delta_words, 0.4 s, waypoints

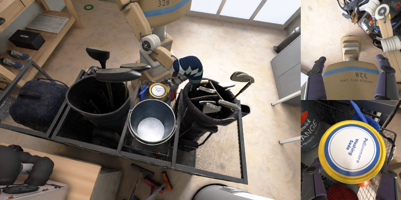R 88 792 435, -61 77 -21, -24 8 97, 121, tips 0 -69 146, 0 69 146. L 235 336 734, 0 100 0, -84 0 -54, 126, tips 0 75 146, 0 -74 147. Camera 1612, 2 90 44, 100 -3 0

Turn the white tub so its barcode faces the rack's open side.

R left 6 down 2 ccw 1 tipleft 3 open 1t500500500i500500500 L right 0 tipaway 0
